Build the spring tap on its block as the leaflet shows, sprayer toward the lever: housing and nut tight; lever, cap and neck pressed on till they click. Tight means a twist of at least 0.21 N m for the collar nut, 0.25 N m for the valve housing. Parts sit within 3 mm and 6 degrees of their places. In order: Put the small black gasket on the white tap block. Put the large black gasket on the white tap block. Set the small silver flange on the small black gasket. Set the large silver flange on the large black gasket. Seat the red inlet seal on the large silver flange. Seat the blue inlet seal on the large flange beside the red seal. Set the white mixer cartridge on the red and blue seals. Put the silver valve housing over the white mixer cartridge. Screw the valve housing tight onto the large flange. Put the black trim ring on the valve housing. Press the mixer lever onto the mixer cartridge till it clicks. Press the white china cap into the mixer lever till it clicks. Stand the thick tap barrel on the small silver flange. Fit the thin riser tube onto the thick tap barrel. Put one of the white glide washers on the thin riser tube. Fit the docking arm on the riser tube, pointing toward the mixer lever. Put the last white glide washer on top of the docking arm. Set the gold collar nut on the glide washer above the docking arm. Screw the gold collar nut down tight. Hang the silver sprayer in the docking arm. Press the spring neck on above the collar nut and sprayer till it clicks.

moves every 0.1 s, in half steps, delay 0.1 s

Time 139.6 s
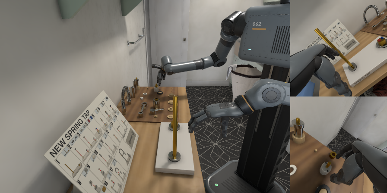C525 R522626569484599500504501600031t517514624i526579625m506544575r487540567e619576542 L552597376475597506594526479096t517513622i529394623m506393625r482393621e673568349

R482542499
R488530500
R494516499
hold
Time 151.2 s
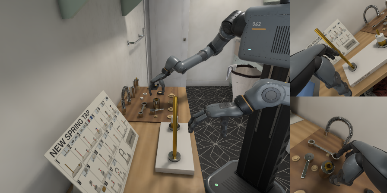C525 R514618508498598479401501517038t516510624i527583625m506543575r487541566e618559557 L552597376475597506594526479096t517513622i529394623m506393625r482393621e673568349

R500504498
R498520490
R497536482
R496540480
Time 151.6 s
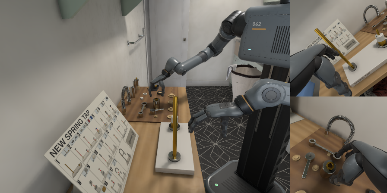C525 R514623506498598479401501517038t516510624i527583625m506543575r487541566e618562555 L552597376475597505594526479096t517513622i529394623m506393625r482393621e673568349

R497534482
R498522490
hold
hold
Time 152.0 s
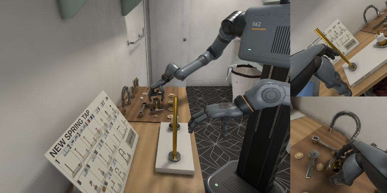C525 R513628504498598479401501517038t516510624i527583625m506543575r487541566e617565553 L552597376475597506594526479096t517513622i529394623m506393625r482393621e673568349

Rt501503500i500497500
Rt500506500i499495500
hold
Ri500495500
Rt500502500i499495500
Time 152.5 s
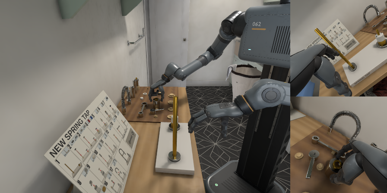C525 R513628504498598479401501517031t517515624i526579625m506543575r487541566e617565553 L552597376475597506594526479096t517513622i529394623m506393625r482393621e673568349

Rt500502500i499495500
Rt500503500i499495500
Rt500504500i500501500
Rt501505499i500494499
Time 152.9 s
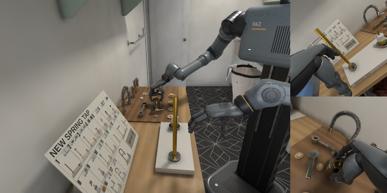C525 R513628504498598479401501517027t517516624i526575625m506543575r487541566e617565553 L552597376475597506594526479096t517513622i529394623m506393625r482393621e673568349

Rt502517497i499483496m500500497r500500498
Rt503528493i498472491r500500497
Rt503530492i498470490m500500497
Rt504531491i498470489m500500497r500500497
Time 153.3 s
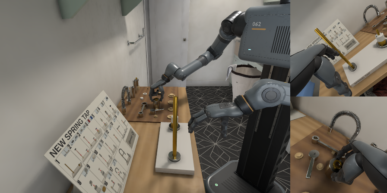C525 R513628504498598479401501517024t515519623i526573624m506544572r487541564e617565553 L552597376475597506594526479096t517513622i529394623m506393625r482393621e673568349

Rm500500497r500500497
Rm500500497
Rt507530492i497470490m500500497r500500497
hold
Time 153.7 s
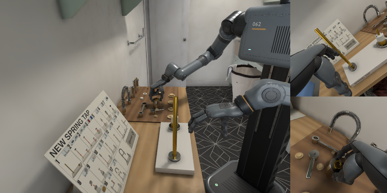C525 R513628504498598479401501517023t513519623i526573624m506544568r487541561e617565553 L552597376475597506594526479096t517513622i529394623m506393625r482393621e673568349

Rm500500497r500501497
hold
Rt508531491m500500497r500501498
hold
R502496500
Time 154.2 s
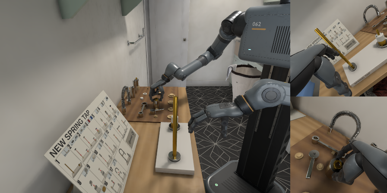C525 R513628504498598479401501517023t514519623i526573625m506544565r487542557e617565553 L552597376475597506594526479096t517513622i529394623m506393625r482393621e673568349

R503478495500496500500m500501499r500501499e496484511
R503456485500492500500e490474520
R509440462500482500500
R517430440500470500500
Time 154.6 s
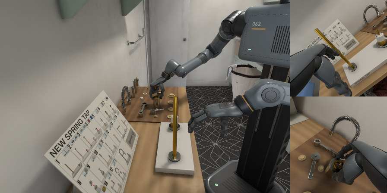C525 R514619500499598479400501509023t514519623i526573625m506545564r486543556e615561556 L552597376475597506594525479096t517513622i529394623m506393625r482393621e673568349

R519426429500464500500
R519424427500462500500
R519424427500462500500t508530492i497469489
R519428429500462500500
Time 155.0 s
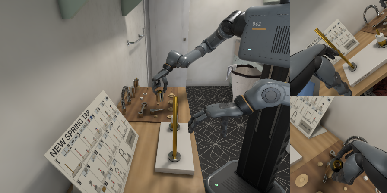C525 R518603484504598480402501481024t514519623i526573625m506545564r486543556e607552561 L552597376475597506594526479096t517513622i529394623m506393625r482393621e673568349

R519436427500462500500
R518448425500462500500e439462502
R518462425500462498500
R518478425500462498500
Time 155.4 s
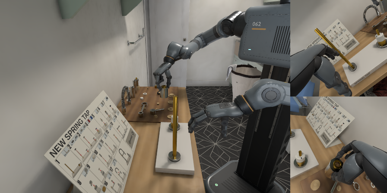C525 R522591468510598483411501454024t515519623i526573625m506545564r486543556e593544561 L552597376475597505594526479096t517513622i529394623m506393625r482393621e673568349

R518492425498462500500
R518500425498464500500
R516504426500464500500t508531491
R516506426500464500500
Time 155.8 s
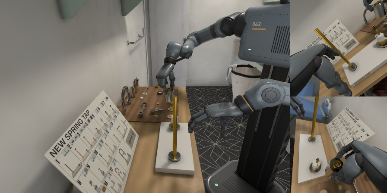C525 R527591452514598487428501430024t516519623i526573625m506545564r486543556e580543555 L552597376475597505594526479096t517513622i529394623m506393625r482393621e673568349

R516504426498464498500
R515508432498466498500
R510524455500478500500
R506542478500490500500
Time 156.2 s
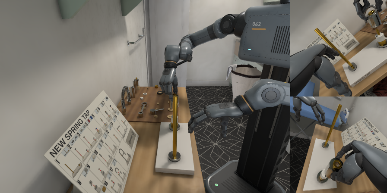C525 R530594438518598491447502415024t517519623i526573625m506545564r486543556e570547546 L551597376475597505594525479096t517513622i529394623m506393625r482393621e673568349

R502546491
R500542500
R500526500498500500500
R500508500
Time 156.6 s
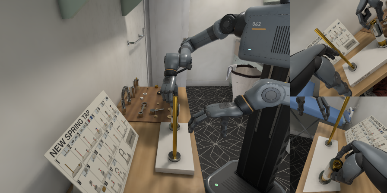C525 R530603437518598490448501414024t517519623i526573625m506545564r486543556e572551545 L552597376475597506594526479096t517513622i529394623m506393625r482393621e673568349

hold
hold
hold
hold
R502506500
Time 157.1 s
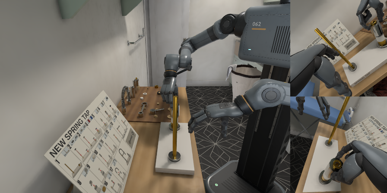C525 R530603437518598490448501414024t517519623i526573625m506545564r486543556e572551545 L552597376475597506594526479096t517513622i529394623m506393625r482393621e673568349

R504516501498500502500
R504524501t505531491
R502532500500500500500
R500544500
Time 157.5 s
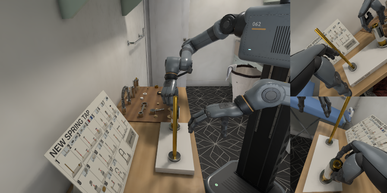C525 R531608437517598490448500414024t516519623i526573625m506545564r486543556e573553544 L552597376475597506594526479096t517513622i529394623m506393625r482393621e673568349

R498550500
R500542502
R502526500
R502512500
